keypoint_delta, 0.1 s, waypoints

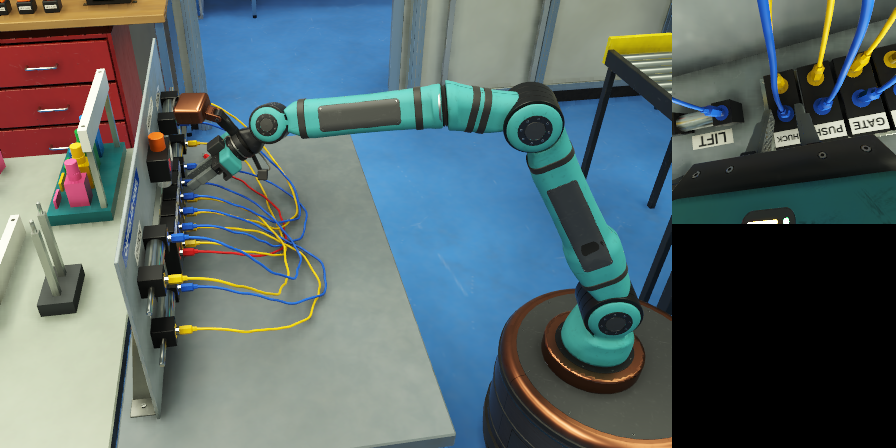R -321 808 1220, -81 58 -13, 15 0 -99, 30. Camera 1803, 0 61 79, 100 0 0

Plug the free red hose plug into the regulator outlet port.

R505497501500500501500500501
